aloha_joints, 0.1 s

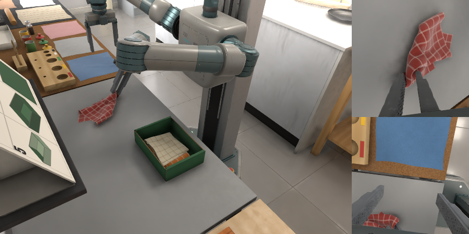R joints 130 66 -109 131 114 -93 -26, 414 -332 962, 0 0 -100, -100 1 0, 110. L joints 101 -10 -101 119 68 -95 41, 452 -141 827, 54 1 -84, 84 1 54, 22. Torso joints 548. Base. Camera 826 875 1549, -45 -63 -64, -83 55 4
[1.768, -0.169, -1.758, 2.082, 1.194, -1.657, 0.713, 0.18, 2.275, 1.145, -1.897, 2.286, 1.991, -1.631, -0.452, 0.86, 0.548, 0.000, 0.000, 0.000]

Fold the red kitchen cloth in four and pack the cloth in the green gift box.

[1.802, -0.136, -1.668, 2.069, 1.302, -1.658, 0.651, 0.20, 2.274, 1.144, -1.897, 2.285, 1.990, -1.630, -0.451, 0.86, 0.548, 0.000, 0.000, 0.000]
